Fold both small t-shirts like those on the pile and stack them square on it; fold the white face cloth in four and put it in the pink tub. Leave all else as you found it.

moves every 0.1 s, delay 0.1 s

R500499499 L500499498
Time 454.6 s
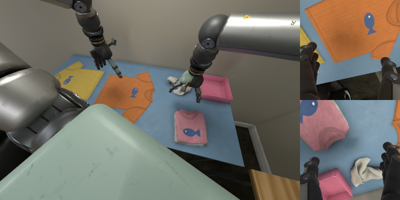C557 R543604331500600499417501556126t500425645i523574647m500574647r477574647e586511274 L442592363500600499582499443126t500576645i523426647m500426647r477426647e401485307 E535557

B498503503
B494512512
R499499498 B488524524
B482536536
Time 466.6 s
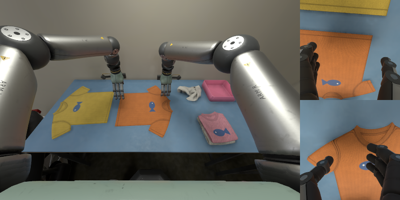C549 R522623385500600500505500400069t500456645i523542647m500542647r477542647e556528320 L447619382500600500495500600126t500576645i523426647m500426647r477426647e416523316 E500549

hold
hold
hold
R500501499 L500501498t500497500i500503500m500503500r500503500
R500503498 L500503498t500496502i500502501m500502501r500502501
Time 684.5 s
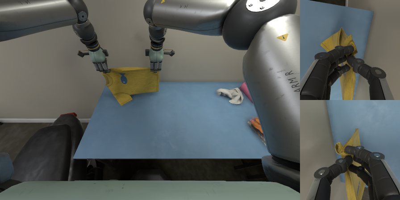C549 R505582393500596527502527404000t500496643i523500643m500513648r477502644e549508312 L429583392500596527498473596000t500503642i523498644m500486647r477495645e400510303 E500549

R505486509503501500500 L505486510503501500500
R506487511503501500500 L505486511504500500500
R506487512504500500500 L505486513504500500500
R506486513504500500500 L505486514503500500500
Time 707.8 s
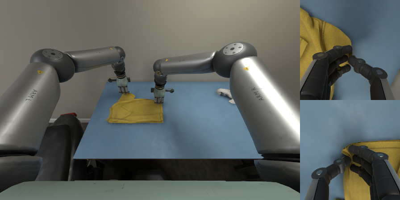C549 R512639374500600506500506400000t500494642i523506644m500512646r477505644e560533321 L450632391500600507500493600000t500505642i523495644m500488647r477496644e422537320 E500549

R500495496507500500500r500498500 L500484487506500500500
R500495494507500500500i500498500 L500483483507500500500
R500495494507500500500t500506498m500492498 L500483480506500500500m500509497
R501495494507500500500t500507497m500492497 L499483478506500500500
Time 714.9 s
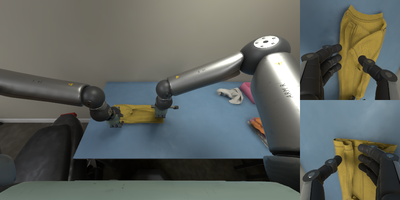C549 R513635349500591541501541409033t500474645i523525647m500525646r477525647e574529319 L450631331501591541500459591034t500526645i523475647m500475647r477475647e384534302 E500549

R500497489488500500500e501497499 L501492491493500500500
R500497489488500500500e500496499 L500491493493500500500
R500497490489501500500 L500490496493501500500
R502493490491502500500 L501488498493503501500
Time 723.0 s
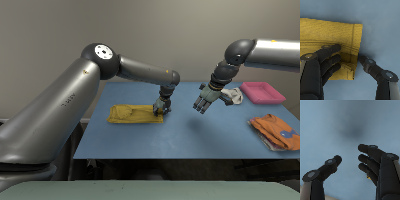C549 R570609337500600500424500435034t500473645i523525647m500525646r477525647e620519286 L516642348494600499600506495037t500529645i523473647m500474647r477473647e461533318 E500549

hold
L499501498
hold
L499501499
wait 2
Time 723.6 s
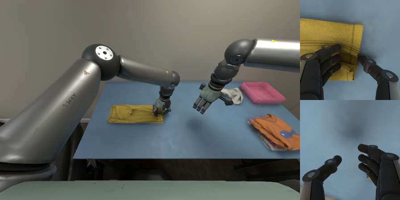C549 R570609337500600500424500435034t500473645i523525647m500525646r477525647e620519286 L516643349494600499600506495037t500528645i523474646m500474647r477473646e462533318 E500549

Li500500499
L499502499t500499499
Lt500497500i500502500m500502500r500502501
Lt500499499i500499500m500501499r500500501
L499501498t500496499i500501500m500502499r500502500
Lt500491498i500504499m500505499r500504499
Lt500487496i500507499m500507499r500507498
Lt500501501i500500501m500500501r500501501
Lt500503502i500498501m500498501r500498501
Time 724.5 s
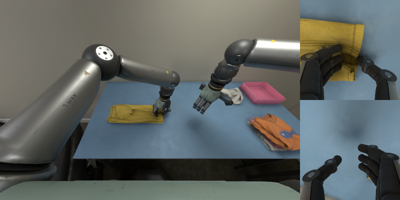C549 R570609337500600500424500435034t500473645i523525647m500525646r477525647e620519286 L516643348494600499600506495025t500521643i523477646m500478646r477476646e462533318 E500549

L500501499t500500501i500500501m500500501r500500501
Lt500493498i500503499m500504499r500503499
Lt500488496i500506499m500507498r500506499
Lt500489496i500506498m500506498r500506499
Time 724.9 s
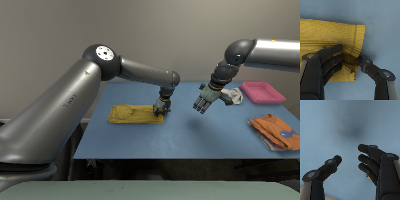C549 R570609337500600500424500435034t500473645i523525647m500525646r477525647e620519286 L516643348494600499600506495024t500520644i523477646m500479647r477477646e462534318 E500549

Li500505499m500505499r500505500
L499502498t500495499i500505500m500504500r500505500
Li500504500m500503500
Lt500497500m500503500r500504500
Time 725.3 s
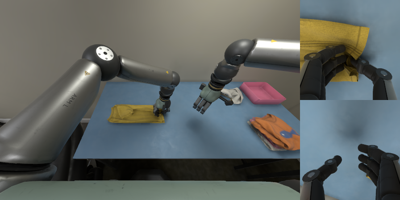C549 R570609337500600500424500435034t500473645i523525647m500525646r477525647e620519286 L516643348494600499600506495007t500510640i523483645m500485645r477483645e462534318 E500549

L500501499t500497500i500503500m500503500r500503500
Lt500497500i500503500r500503500
Lt500497500i500503500m500503500r500503500
L499502498t500496499i500503499m500503499r500503500
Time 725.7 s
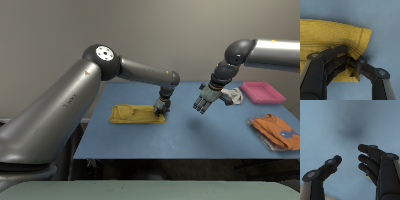C549 R570609337500600500424500435034t500473645i523525647m500525646r477525647e620519286 L516643349494600499600506495002t500507641i523486645m500488645r477486644e462534318 E500549

Li500503499m500504499r500503500
Lt500496499i500503500r500503500
hold
Lt500496499i500502500m500504499
Li500502500m500505499r500502501
Lt500495498r500502500
L499498499i500502500r500503500
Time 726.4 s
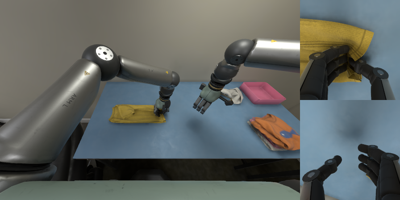C549 R570609337500600500424500435034t500473645i523525647m500525646r477525647e620519286 L516643349494600500600506495000t500506642i523490645m500488646r477489644e462534318 E500549

L498496499500500498500
L496494498500500497500t500495498i500502499m500506498
L495488499501500496500t500495498
L493483499501500496500r500501500
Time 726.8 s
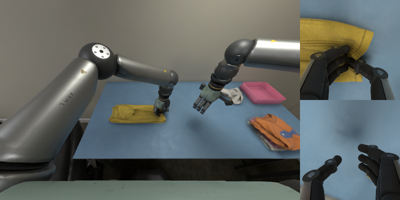C549 R570609337500600500424500435034t500473645i523525647m500525646r477525647e620519286 L516642348496600499600504495000t500505641i523491645m500488646r477492644e459532319 E500549

L492481499500500497500t500495498i500501500m500507498
L492481499500499497500r500501500
L491480499500499497500i500501500
L490480499500500497500t500494498i500501500r500501500
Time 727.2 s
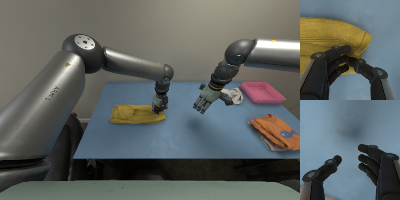C549 R570609337500600500424500435034t500473645i523525647m500525646r477525647e620519286 L513634348501600500600499496000t500505642i523493644m500488646r477493644e451527319 E500549

L489482499500500497500
L489483499500500497500i500501500
L487485499499500496500t500494497m500508497r500501500
L485486499499499495500i500501500
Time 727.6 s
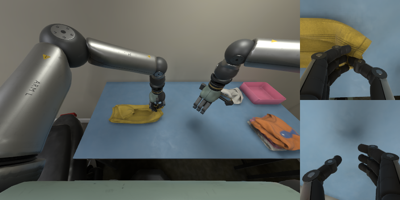C549 R570609337500600500424500435034t500473645i523525647m500525646r477525647e620519286 L509626348506600500600494496000t500505642i523493644m500488647r477493644e442522319 E500549

L482486499500499495500i500501500m500509497r500501500
L479485500500499495500t500494497
R499499499 L477486499500500495500r500501500
L475486499500500495500t500493497i500501500
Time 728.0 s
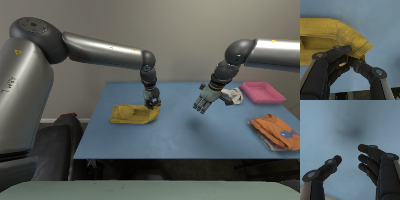C549 R570609337500600500424500435034t500473645i523525647m500525646r477525647e620519286 L502620349513599500599487498000t500505642i523494644m500488647r477494644e429519317 E500549

L473486499500499496500
L473487499499499496500
L474488499499500495500r500501500
L474488499500500495500i500501500m500510497
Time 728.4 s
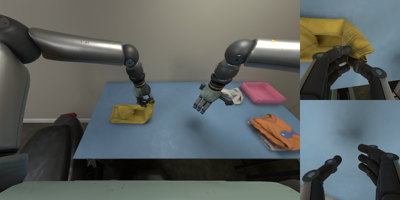C549 R570609337500600500424500435034t500473645i523525647m500525646r477525647e621519286 L491614349520598500598480498000t500504642i523495644m500488647r477495644e414517314 E500549

L475489499500499495500
L476489499500499495500t500493497
L478491499500500495500
L482492499500500495500e480499488
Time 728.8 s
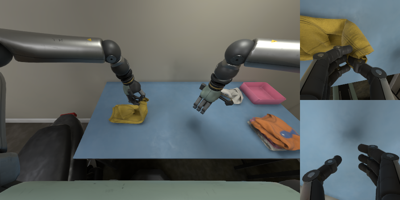C549 R570609337500600500424500435034t500473645i523525647m500525646r477525647e621519286 L480609349528596500596472499000t500504643i523496644m500488647r477495644e400518308 E500549

L486494499499499496500r500501500e483500490
L490495499500499496500i500501500
L494497499
Lm500511497
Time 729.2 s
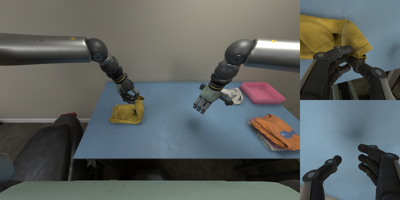C549 R570609337500600500424500435034t500473645i523525647m500525646r477525647e621519286 L474607349534594500594466500000t500504643i523496644m500488647r477496644e391518303 E500549

Lt500492497
Lt500492496m500511496
Lr500501500
Lt500491496i500501500m500512496
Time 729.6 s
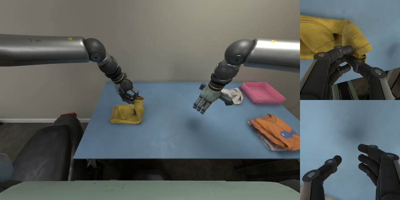C549 R570609337500600500424500435034t500473645i523525647m500525646r477525647e621519286 L474607349535594500594465500000t500504643i523497644m500488648r477496644e391518303 E500549

L498500499500500499500
L495501499500500497500
L490502499500500494500i500501500r500501500
L486503499500501493500
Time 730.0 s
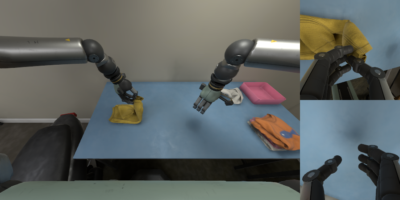C549 R570609337500600500424500435034t500473645i523525647m500525646r477525647e620519286 L472607349538593500593462500000t500504643i523497644m500488648r477497644e389519302 E500549

L483504499500501493500
L481505499500500494500m500513495
L480506499500500494500t500491495
L479506499500500493500
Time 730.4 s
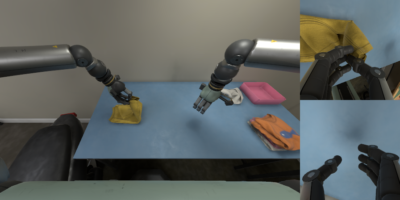C549 R570609337500600500424500435034t500473645i523525647m500525646r477525647e621519286 L465609349547589500589453500000t500504643i523498644m500488648r477498644e381524297 E500549

L477506499500500493500
L476507499500500494500
L477507499500500494500
L478507499500500494500
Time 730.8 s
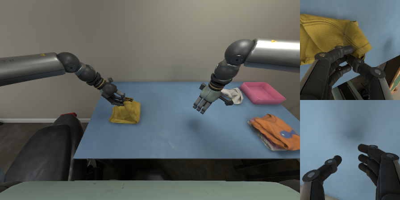C549 R570609337500600500424500435034t500473645i523525647m500525646r477525647e621519286 L456612349555583500583445500000t500504643i523498644m500488648r477498644e372530290 E500549

L480508499500500494500
L482508499500500493500
L484508499500500494500
L485510499500500495500
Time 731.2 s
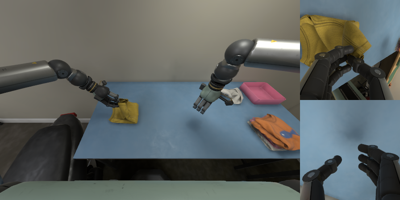C549 R570609337500600500424500435034t500473645i523525647m500525646r477525647e621519286 L447616349563578500578437500000t500504643i523498644m500488648r477498644e367535284 E500549

L486510500500500496500
L486512499500500496500
L487514499500500496500
L487515498500500496500e499506499
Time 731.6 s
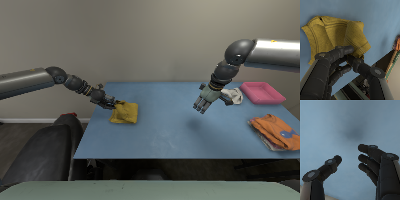C549 R570609337500600500424500435034t500473645i523525647m500525646r477525647e621519286 L441621349568573500573432500000t500504643i523498644m500488648r477498644e364539281 E500549

L487515499501500497500
L488515499501500497500
L489515499500500496500
L490514499500500496500
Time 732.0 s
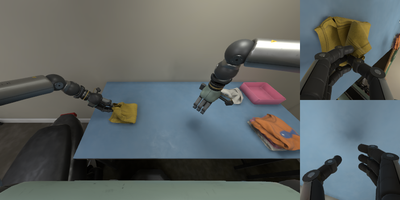C549 R570609337500600500424500435034t500473645i523525647m500525646r477525647e621519286 L436628349572569500569428499000t500504643i523498644m500488648r477498644e363542280 E500549

L492511499500499496500
L493509499500499496500
L495506498500500497500
L498502499
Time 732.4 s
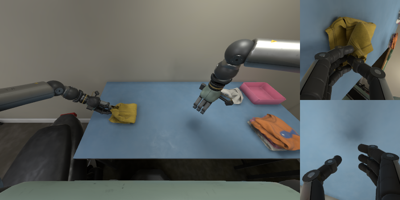C549 R570609337500600500424500435034t500473645i523525647m500525646r477525647e621519286 L432633349576565500565424500000t500504643i523498644m500488648r477498644e363546280 E500549

L500500499
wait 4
L501498499
hold
L501499500
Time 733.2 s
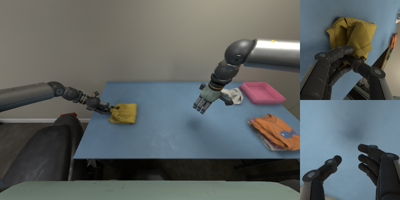C549 R570609337500600500424500435034t500473645i523525647m500525646r477525647e621519286 L432633349576564500564424500000t500504643i523498644m500488648r477498644e363546280 E500549

hold
hold
R498499499500501500500 L498499498
R496499500500503500500e494494504 L496500498
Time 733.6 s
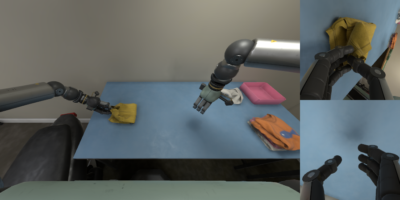C549 R570609337500600500424500435034t500473645i523525647m500525646r477525647e621519286 L432633350576564500564424500000t500504643i523498644m500488648r477498644e363546280 E500549

R495499500500503500500e493490503 L495500498
R495499500500503500500e493493504 L496500499t500491496
R493500500500503500500e494497505 L497499499t500495497i500498500m500510496r500498500
R492500500500503500500 L498499499t500501500i500496502m500507498r500496502
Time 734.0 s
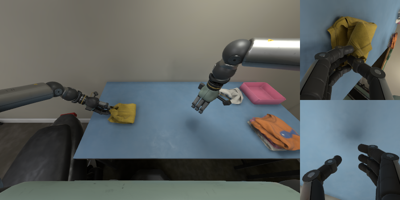C549 R568608337500600500421500439034t500473645i523525647m500525646r477525647e619516287 L430634349577564500564423500000t500504643i523498644m500488648r477498644e363546279 E500549

R492499500500503500500 L499498499t500509501i500491502m500501498r500491502
R491499500500503500500 L499498499t500507502i500495502m500504498r500495502
R490499500500503500500 L499497499t500510502i500494501m500500498r500494501
R489499501500503500500 Lt500504501i500498501m500500499r500498501
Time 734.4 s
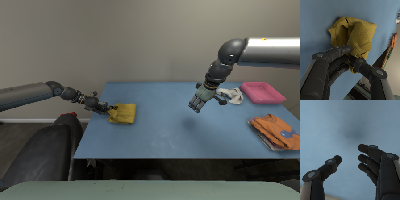C549 R564608338500600500418500442034t500473645i523525647m500525646r477525647e616515289 L429633349576564500564424500002t500509644i523492646m500490647r477491646e363546279 E500549

R489499501501502500500 L500497499t500505500i500495500m500496500r500495500
R488499501501502500500 L500497499t500501500i500498500m500498501r500498500
R488499501500503501500 L500496499t500504500i500495500m500495501r500496500
R488500501500503501500 L499496499t500501500i500498500m500498500r500499500
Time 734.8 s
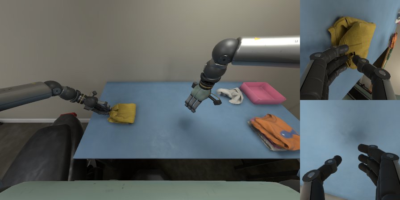C549 R559608339501600500416501446034t500473645i523525647m500525646r477525647e613515292 L429632349576564500564424500009t500514645i523488646m500488646r477488647e362546279 E500549

R488500500500503500500 L499496499t500505500i500496500m500496500r500496500
R488499501500503500500 L499495499t500507500i500493500m500493500r500493500
R487499501500504500500 L497495499500500501500t500510500i500490500m500490500r500490500
R486500501500504501500 L495494499500500503500t500512500i500489500m500489500r500488500
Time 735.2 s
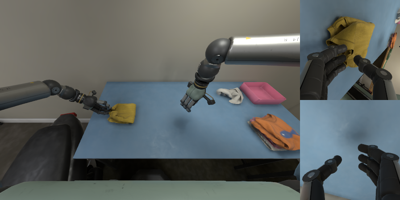C549 R553608339500600500414500450034t500473645i523525647m500525646r477525647e609514296 L428631349576564500564424500017t500518645i523484646m500484647r477484647e362545278 E500549

R484500501500504501500e488498509 L493493499500500504500t500512500i500489500m500489500r500489500
R482500502500504501500e486498510 L492492499500500504500r500492500
R480501502500504501500e486500511 L490492499500500504500
R478501501500504502500e485501511 L489491499500500504500e500498499
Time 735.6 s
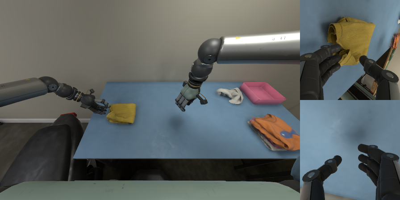C549 R546609340499600500411499455034t500473645i523525647m500525646r477525647e605514299 L425628349573568500568427500041t500530645i523471647m500471647r477471647e362543277 E500549

R477501502500504502500 L489491499500500503500
R476502502500504501500 L490491498500500503500
R476502502500505501500 L491490499500501504500
R475502502500505501500 L493491499500500504500
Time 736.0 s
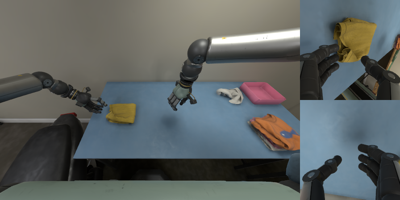C549 R536610342498600499408497461034t500473645i523525647m500525646r477525647e598514304 L420625349570572500572430500045t500532645i523470647m500470647r477470647e361541275 E500549

R474502502500504502500 L495491499498496505500
R473502502500504502500 L496491498496492507500
R472502503500504501500 L497489498496491507500
R472503503500504501500e474501511 L497489497496490507500
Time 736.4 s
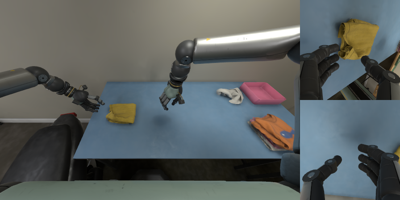C549 R524611343495600499406495467034t500473645i523525647m500525646r477525647e590516309 L417622349564577502577436506045t500532645i523470647m500470647r477470647e361539274 E500549

R472503502500504501500 L497489497496490507500
R471502502500504501500 L497489497496491508500
R472503502500504502500 L498489497495491508500
R472503503500505502500 L499488496495490507500
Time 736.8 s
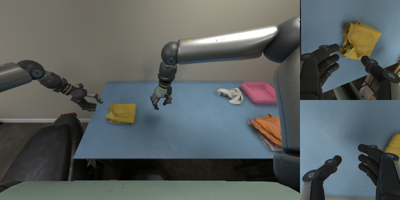C549 R511612344495600499404495473034t500473645i523525647m500525646r477525647e579517314 L415618348554584506581446522045t500532645i523470647m500470647r477470647e360537271 E500549

R473503503500505501500 L498489496496490507500
R473502502500504501500 L497489496496491507500
R473502502500504501500 L498489496496491507500
R475503502500504501500 L499489496496491508500
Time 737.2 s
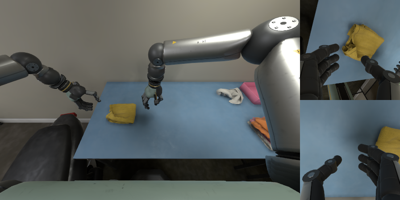C549 R498614346493600499402493480034t500473645i523525647m500525646r477525647e569520317 L413613347544590507582457537045t500532645i523470647m500470647r477470647e360535270 E500549

R476503502500504502500 L499489496496490508500
R478502502500504502500e480503502 L500489496496490507500
R478502501500504501500 L500490496495491507500
R479501501501504501500 L499491496495491507500e508484509
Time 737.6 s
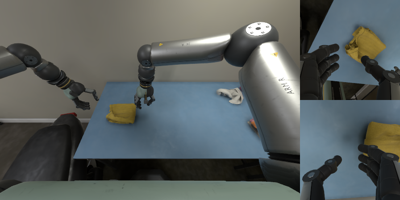C549 R487616347491600499401491486034t500473645i523525647m500525646r477525647e559522318 L412609346532594507580469552045t500532645i523470647m500470647r477470647e361531271 E500549

R481502501500504502500 L499491497496490507500
R483501502500505502500 L500491497496490508500
R485501501500505501500 L500492497496491508500
R487501500500504501500 L500493498496491507500
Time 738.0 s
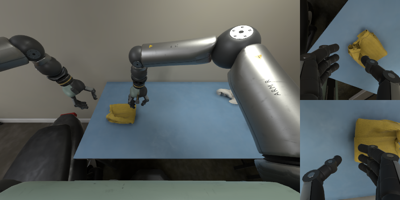C549 R478617348489599499401489493034t500473645i523525647m500525646r477525647e552524319 L411606345521598505574481565045t500532645i523470647m500470647r477470647e364526275 E500549

R489501500500504501500 L500495498496490507500
R492500500500504501500 L501496498496491507500e513486513
R496499500 L501497498497495504500
hold
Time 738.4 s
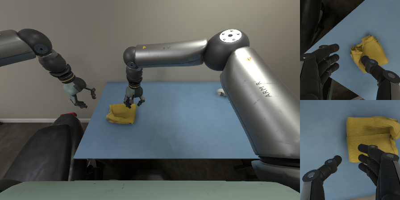C549 R473617349488599500401488499034t500473645i523525647m500525646r477525647e547526319 L411604344510599501565493575045t500532645i523470647m500470647r477470647e369521279 E500549

hold
hold
hold
R502500499
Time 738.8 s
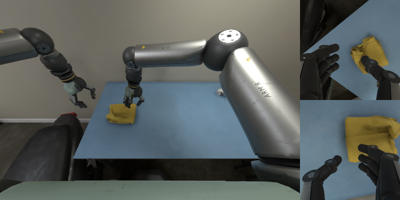C549 R472617349488599500401488500034t500473645i523525647m500525646r477525647e547526319 L410603344509600500564494576045t500532645i523470647m500470647r477470647e369520280 E500549

R503500499
R503499499
hold
hold
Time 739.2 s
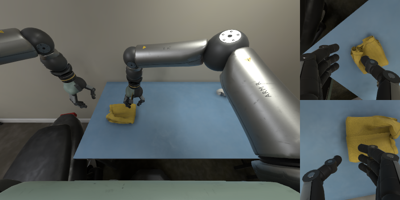C549 R472617349488599500401488500034t500473645i523525647m500525646r477525647e547526319 L410603344509600500564494576045t500532645i523470647m500470647r477470647e369520280 E500549

hold
R500504499
R499509499
R498513499
R498516500
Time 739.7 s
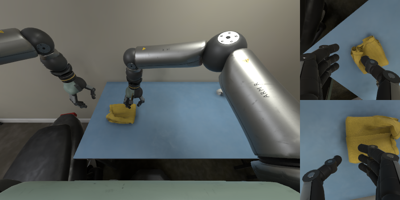C549 R472619349488599500401488500034t500473645i523525647m500525646r477525647e547527320 L410603344509600500564494576045t500532645i523470647m500470647r477470647e369520280 E500549

R498519500
R497521499
R497521499
R497520499
